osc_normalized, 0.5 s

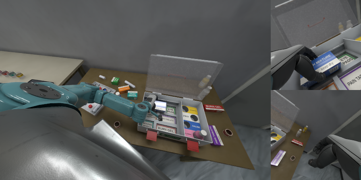R 551 -361 346, -5 8 -100, 96 27 -3, 31, tips 15 24 125, 21 70 125, 4 70 125. L 458 136 66, 38 -19 -90, -87 -41 -28, 54, tips 16 -10 125, 21 -79 125, 4 -80 125. Base. Camera 130 48 593, 50 39 -77, 62 -79 0

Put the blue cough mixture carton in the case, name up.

[0.000, 0.000, 0.000, 0.000, 0.000, 0.000, 0.35, 0.000, 0.000, 0.000, 0.000, 0.000, 0.000, 0.000, 0.000, 0.000, 0.006, 0.006, -0.061, 0.000, 0.000, 0.000, 0.17, -0.008, 0.002, -0.003, 0.000, 0.000, 0.000, 0.000, 0.000, 0.000, 0.000, 0.000, 0.000]
